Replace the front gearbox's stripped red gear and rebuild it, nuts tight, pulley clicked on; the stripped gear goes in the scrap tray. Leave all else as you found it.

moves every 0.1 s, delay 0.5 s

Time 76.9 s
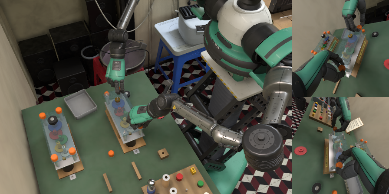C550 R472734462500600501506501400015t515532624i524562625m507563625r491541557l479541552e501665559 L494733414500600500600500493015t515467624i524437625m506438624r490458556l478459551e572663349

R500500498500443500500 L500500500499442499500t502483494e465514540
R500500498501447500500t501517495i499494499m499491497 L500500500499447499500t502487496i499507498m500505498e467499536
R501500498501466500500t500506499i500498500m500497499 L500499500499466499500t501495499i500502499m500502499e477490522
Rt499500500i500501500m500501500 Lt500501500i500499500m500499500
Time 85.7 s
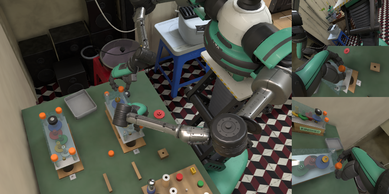C550 R472733461500600499409500542026t515526624i524567626m506567625r490541566l479539559e495681536 L493733414500600501451501413026t515474624i524433625m506432625r490459566l478461560e552667365

R501500501500458500500t501511496i498492497m499494497l501500497 L501500499499458500500t503472488i498512495m499511494r500500497
R502499501501446500500t500511497i499492498m499493498r500500497 L502499499500446500500t503474489l501500497e540495464
R503498501501443500500t501515496i499491498m500493498r500500497l501501498 L502499500500444501500t504476491i498513496m499511496r500500497
R503499501500444500500t501521493i498488496m500490496l500500498 L502499500500446501500t505474489i498515495m500512495r500500497l501500497
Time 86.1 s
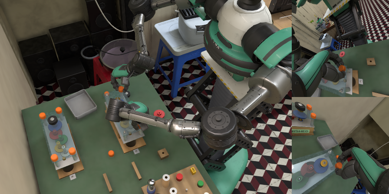C550 R472733461500600500413500549017t515530625i524562626m507564626r490541566l479539559e494682534 L493733414500600500443500418018t515470625i524436625m506437625r490459566l478461560e550667367

R502499501499446500500t501517494i498489496m500491496r500500497l500500498 L502499500500449501500t504475490r500500497e530484480
R502499501499450500500t500512496i498491497m500492497l500500498 L502499500500454500500t504477491i498513496m500511496r500500497l500500498
R502499501499455500500t500510497i499492497m500493497r500501497l500501498 L502499501500459500500t504479492i498512496m500510496r500499497l500500498e515488491
R502500501499458500500t500509498i499493498m500494498l500501498 L502500501500461500500t504480493i498511496m500509496l500500498e512499494
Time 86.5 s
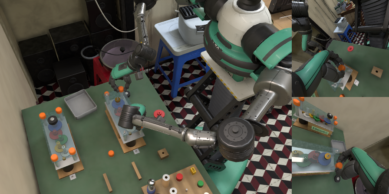C550 R472733461500600501401501484015t516531624i524561626m506563625r490540562l479540556e498673550 L493733413501600499507499400014t514467623i524436625m505439624r490460563l479461557e563665355

R501500501500460500500r500501498l500501498 L502500501499462501500t503482494i498510497m500508497r500499498l500499498
R501499501500461500500t502509498 L502500501499461501500t503483494r500499498
R500500501500461499500t502508498i499494498r499501499l500501499 L501499501500460501500t503484495
R500500501500460499500t502507498i499495498m499495498 L501499501500457500500t503485495i498510497r499499499l500499499
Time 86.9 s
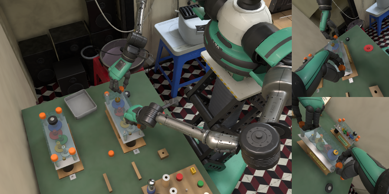C550 R472733461500600501436501424015t515532624i524561626m507563625r490541559l479540553e504666562 L493733413501600500567499425014t514467624i524437625m506439625r490459559l479461554e573659348

R500499501500458499500t502506498e487503482 L500499501499454500500m499508497r499499499
R500499500500454500500t501505499i499496499l501500501 L500499501499450500500l500499499
R499499500500450500500t501507498i499495499m500495498r500500501 L500498501499446501500e467518524
R499499500500446500500t501511497i498493498m500494498r500501500 L500498501499443500500t503484495m500507497e460514531
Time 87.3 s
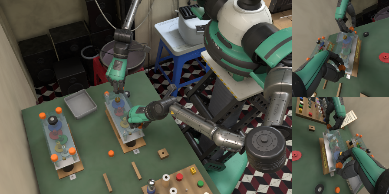C550 R472733461500600501486501401015t514531624i524560626m507564626r490542557l478541551e503663561 L494733413500600500596500471015t514467624i524436625m506438625r490458557l479460552e575663348

R499498499500444500500l500500499 L499498500499442500500e459513536
R499498499500443500500r500501499 L499497500499442500500e463515540
R499498498500443500500t501510497i499494498 L499497500498442500500e465504539
R500497498501457500500 L499497500498457500500e472493529
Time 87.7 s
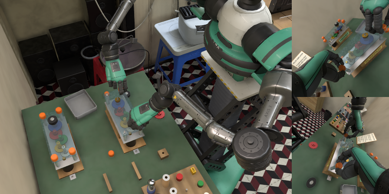C550 R472733461500600501549501413016t515531624i524560626m506563625r490542557l479542552e497666552 L494733414501600501592499539015t515467624i524436625m506439625r490457556l478459551e566671354

R500497498501479500500t500509497m500495498 L499496500499479500500t502484495i498508498m500505498
Rm500496498 L499496500500494500500
hold
R500498499t499510497 Lt503486496
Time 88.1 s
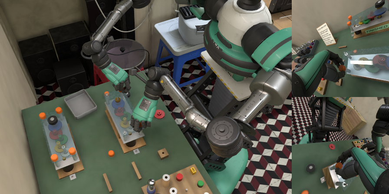C550 R472733461500600500597500474016t516531624i524560626m506562625r490543556l478542551e489668533 L494733414500600501534499594015t515468624i524437625m506439624r490457556l478459551e552675369

Rt499505499i500497499m500498499 Lt501493498i500504499m500503499
R500498499500501501500t500499500i500501500m500500501 Lt501500500i501500500m500500499e498493499
Rm500501500 L500497499500501500500t500501500i500499500m500499500
R500498499499502501500t500498500i499502500m500502500 L500498500500502500500t500501500i499498500m500498500
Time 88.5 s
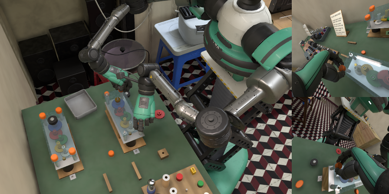C550 R472733461501600500600499493016t516530624i524560626m506562625r490543556l478542551e488668528 L493732414501600500516500599015t514468624i523437625m506439625r490457556l478459551e548674373

R500499500500511500500t500498500i500502500m500502499 L500499500500511500500t500501500i499497500m500498500
R500501501500525500500t500497500i500503500m500503500 L500500500500525500500t500502500i500496500m500496500
R501501501500539500500t500497500i500503500m500503500e509499534 L501501499500539500500t500503500i500498500e516483475
R501501502500550500500t500499500 L502502500500550500500t500503499
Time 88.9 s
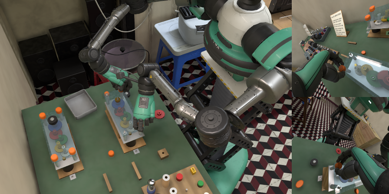C550 R472733461500600500600500492019t517529624i524562626m506563626r490543556l478542551e488668528 L493732414500600500517500599019t514470625i524436625m506438625r490457556l478459551e548672372

R501500502499556500500i500503500m500502500r500499502l500499501 L502501500500556500500m500499500r500501502l500501501e531478465
R502501501499559500500t499500500m500501500r500500504l501497503 L502501500501558500500m500499500r500502502l500501502
R502500501499556500500r500499504l501498505 L502500499501555500500t501500500r500502506l501502505e537481470
R502500501499551500500i500500499l500499503 L502500499501551500500i501499500m500499500l501500504
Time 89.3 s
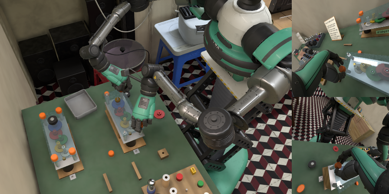C550 R472733461500600501592500461025t516526624i524566626m506566625r490543556l478542551e490668536 L493732414500600500547500588025t514473625i523433625m506434625r490457556l478459551e551668367

R501500500499547500500r500497504l500500502 L501500499501547500500l501500502
R501500500499543500500r500498504l500501503 L500501499501543500500r500500502l500500502e516483490
R501499499499536500500t500503500i500497500m500496500r500499505l501500504e507493511 L499500499501536500500t500498500i500504500m500503500r500500504l500501504
R501499499499521500500t500505500i500496500m500495500 L499499500501521500500t500496500i500505500m500504500
